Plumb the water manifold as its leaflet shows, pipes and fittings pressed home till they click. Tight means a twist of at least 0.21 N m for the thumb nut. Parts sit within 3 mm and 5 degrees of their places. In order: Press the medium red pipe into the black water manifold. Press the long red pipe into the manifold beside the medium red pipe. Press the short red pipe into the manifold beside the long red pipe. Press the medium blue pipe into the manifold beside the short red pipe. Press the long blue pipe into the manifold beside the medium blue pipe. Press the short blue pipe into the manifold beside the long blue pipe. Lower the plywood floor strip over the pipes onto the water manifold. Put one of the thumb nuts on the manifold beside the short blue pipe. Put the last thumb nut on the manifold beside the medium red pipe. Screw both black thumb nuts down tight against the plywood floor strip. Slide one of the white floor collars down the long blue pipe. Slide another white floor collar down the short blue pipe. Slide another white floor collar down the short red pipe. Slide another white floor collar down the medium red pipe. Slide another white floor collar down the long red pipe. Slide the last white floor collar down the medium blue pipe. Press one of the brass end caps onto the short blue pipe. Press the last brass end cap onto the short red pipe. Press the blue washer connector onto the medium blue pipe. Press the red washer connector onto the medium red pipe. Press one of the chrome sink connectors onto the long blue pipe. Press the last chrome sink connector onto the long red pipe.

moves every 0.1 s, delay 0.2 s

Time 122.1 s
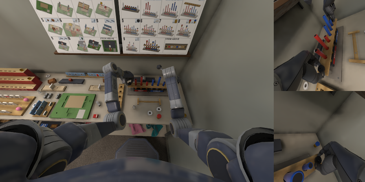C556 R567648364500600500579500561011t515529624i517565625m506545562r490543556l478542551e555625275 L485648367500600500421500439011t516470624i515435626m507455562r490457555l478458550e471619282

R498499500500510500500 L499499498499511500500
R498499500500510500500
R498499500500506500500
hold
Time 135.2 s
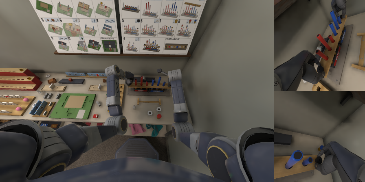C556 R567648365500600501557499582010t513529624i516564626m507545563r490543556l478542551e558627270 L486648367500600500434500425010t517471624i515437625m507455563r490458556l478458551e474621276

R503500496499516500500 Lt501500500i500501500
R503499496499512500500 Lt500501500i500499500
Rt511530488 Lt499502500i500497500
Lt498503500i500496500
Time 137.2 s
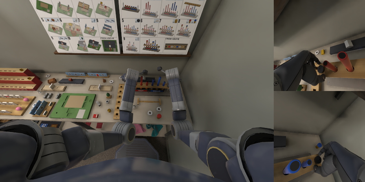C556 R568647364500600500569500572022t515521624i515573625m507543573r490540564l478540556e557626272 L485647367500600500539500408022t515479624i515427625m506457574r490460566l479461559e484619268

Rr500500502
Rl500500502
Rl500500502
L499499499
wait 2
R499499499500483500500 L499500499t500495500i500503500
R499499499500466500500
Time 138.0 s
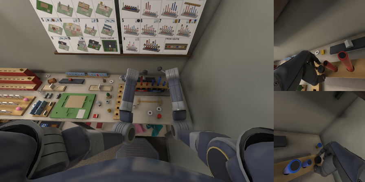C556 R567648364500600500569500572022t515521624i515573625m506543574r490540566l478539559e557626272 L485647367500600500539500408022t515479624i515427625m506457574r490460566l479461559e484619268

R500499499500460500500 L499499499i500503500
R500499499500460500500 L499499499t500496500i500503500
R500499499501460501500 Lt500496500i500503500
R500498499501463501500 Lt500501500i500503500
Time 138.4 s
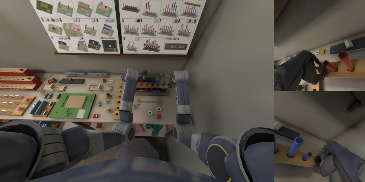C556 R567648364501600499527501596022t515521624i515573625m506543574r490540566l478539559e560627268 L485648367500600500539500408016t515475624i515430625m506457574r490460566l479461559e484619269

R500499499501477500500 Li500503500
R499500499500492500500 Li500503501
R499500499 Li500504500
L499499499500502499500i500505500
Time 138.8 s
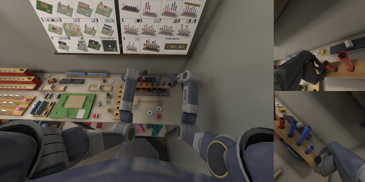C556 R567648364500600500484500599022t515521624i515573625m506543574r490540566l478539559e564627269 L485648367500600500539500408015t515475624i516434626m506457574r490460566l479461559e484619268

L499499499500508499500t500494499i500506498
L499500499501515500500t501482495i502518494m500500498r500499498l500499498
L500499498501518500500t503471490i505528488m500500497r500500497l500500497
L499499498500519500500t503468488i506531486m500500497r500500497l501500497
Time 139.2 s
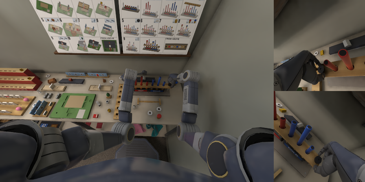C556 R568648364500600499484501599022t515521624i515573625m506543574r490540566l478539559e564627269 L485648368500600500528500404012t516474624i515437625m506457574r490460565l479461559e482620268

L499499499500519500500t501470489m500500497r500500497l501500498
L500499499500518500500m500500497r500500497l501499498
L500499499500511500500t497470488m500500497r500500497l500500498
Lt495470488m500500497r500500497l500500498
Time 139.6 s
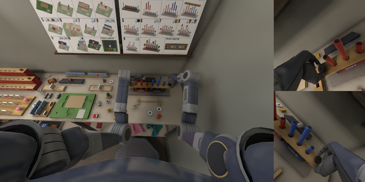C556 R568648364500600499484501599022t515521624i515573625m506543574r490540566l478539559e564627269 L485648367500600500500500400010t521472624i515437625m506456570r491460561l479460555e479622268

L501499499
Lt494471489m500500497r499499498l500499498
hold
Lt493471488m500500497l500499498
Li506532485m500499498r500499499
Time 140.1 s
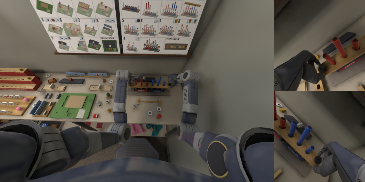C556 R568648364500600499484501599022t515521624i515573625m506543574r490540566l478539559e564627269 L485648367500600500497500400010t521472624i515437625m507456566r490460558l479460553e478622268

R500499499
hold
Lt492471488r500499499l500499500
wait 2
R500499499501500500500t500504500i500495500 L501499499500509499500t491471488r500499499
L502499499500516499500e498499504
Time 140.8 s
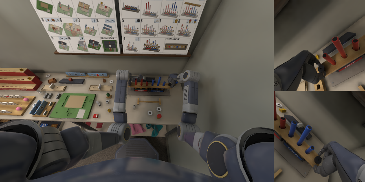C556 R568648364500600499484501599022t515521624i515573625m506543574r490540566l478539559e564627269 L485648367500600500497500400011t520472624i515437625m507455563r490458556l478458551e478622268

Rt500504500i500495500 L501499499501512500500
Rt500504500i500495500
Ri500495500 L501499499500502500500t489471488
Rt500504500i500499500
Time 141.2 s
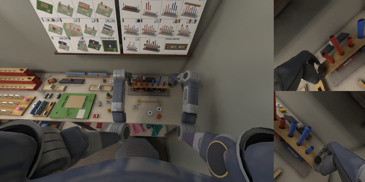C556 R568648364500600500484500599014t515526624i515567626m506543574r490540566l478539559e564627269 L485648368500600501483501401011t521472624i515436625m507455563r490457556l478458551e477622269

R500499499500501500500t501510498i501488497m500500499r500500499 Li506533484
Rt502521493i503477491m500500497r500500497l501500498
Rt503530488i505468486
Rt502526490i505472488m500500497r500500497l501500497
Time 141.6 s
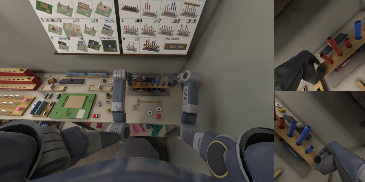C556 R568648364500600500485500599011t515529624i515566625m506543572r490540565l479539559e564627269 L486648367500600500482500402010t516472624i516437625m507455563r490457556l478458551e477622269

R499499498500507500500t501517494i503480493m500500497r500500497
R498499499500515500500t501511497i499486496m500500497l501500498
R497499499500518500500t502514496i499483494m501500497r500500497l500500498 L495499499
R498499498500519500500t504519494i502480493m501500497l500500498
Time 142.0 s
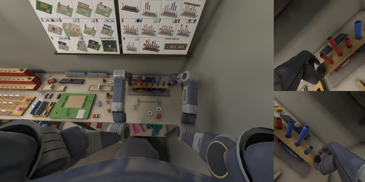C556 R568648364500600500496500600011t514528624i516565625m506543568r490540561l479539555e562627268 L486648367500600500482500402010t516472624i516438625m507455563r490457556l478458551e477622269

R498499499500519500500t506522493i503477492m500500497r500501497l500500498
R498499499500518499500t508525491i503474490m500500497l500501498
R498499499500511499500t509528489i503472488m500501498r500501498
Rt510530488i504471487r500501498l500501499
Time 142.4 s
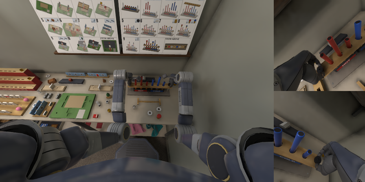C556 R567648364500600500525500597010t511529623i516564625m507543564r490541558l479540553e560628267 L486648367500600500482500402010t516472624i516437625m507455563r490457556l478458551e477622269

Rm500501499l500501499
R498499499m500501499r500501499
hold
Rt511529488r499501499
R497499499
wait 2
Rt506515496i500485495 Lt496485495i502517494
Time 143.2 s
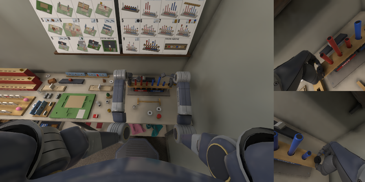C556 R567648364500600500527500596011t512529623i518564625m507545563r489543556l478541551e559628267 L486648367500600500482500402010t516472624i516437625m507455563r490457556l478458551e477622269

Rt500500501i500499500 Lt500499500i500501500
R497499499t500499500i500501500 Lt500501500i500499500
Rt501498500i501503500 Lt499502500i501498500
Rt501497499i501503500 Lt498503500i500497500
R499499499t502494500i500505500m500499503r500499502l500500502 Lt498506500i500494500m500501503r500501502l500501501
Rt502495500i498504500m500499506r500498506l500499504 Li500493500m500500506r500502506l500500503
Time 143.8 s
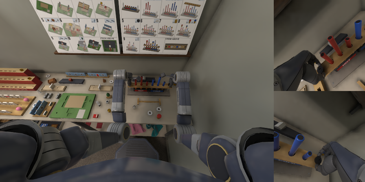C556 R567648364500600500527500596015t511526624i518567625m507545563r489543556l478541551e560628267 L485648367500600500482500402015t517475624i516434626m507455563r490457556l478458551e477622269

Rt503497501m500500506l500499503 Lt500502500i500496500m500501507r500501504l500501504
Ri498501500m500500506r500500502l501498505 Lm500500506l501503504
Rm500500505r501499503l501500503 Lt500499500m500500505r500502503l501502504
Rm500499504r501499503l501500502 Lr500502504l501501504
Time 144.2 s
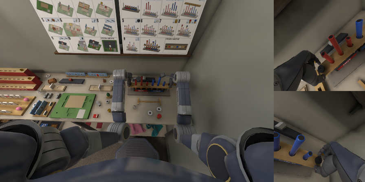C556 R567648364500600500527500596022t514521624i516572625m507544569r490541561l478540555e560628267 L485648367500600500482500402022t515479624i516428626m507456570r490459560l478459555e477622269

Rr500499503l500500502
Rr500500502 Lr500500502
Rm499500501
Rr500501501 Lr500499501
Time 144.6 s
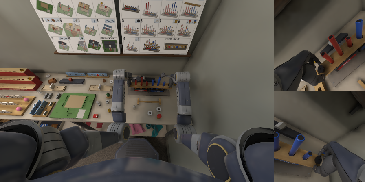C556 R567648364500600500527500596022t514521624i516572626m506543574r490540565l478540559e560628267 L485648367500600500482500402022t515479624i516428626m507456574r490461565l479461559e477622269

Rl501499501 Lr500499501
Ri499500500
hold
hold
R500499499
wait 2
R500499499
hold
R500499499500497500500 L500499499500498500500
R499499499500481500500 L500499499500487500500
R499499499500465500500 L500499499500476500500
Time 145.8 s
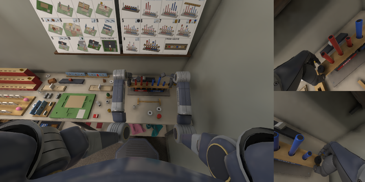C556 R567648364500600500527500596022t514521624i515572626m506543574r490540566l479539560e560628267 L485648367500600500482500402022t515479624i516428626m507456574r490460566l479461559e477622269

R501499499500458500500 L500499499500471500500
R501499499501459501500 L500500499500473500500
R500499499501474501500e515493509 L499500499500483500500
R500499499
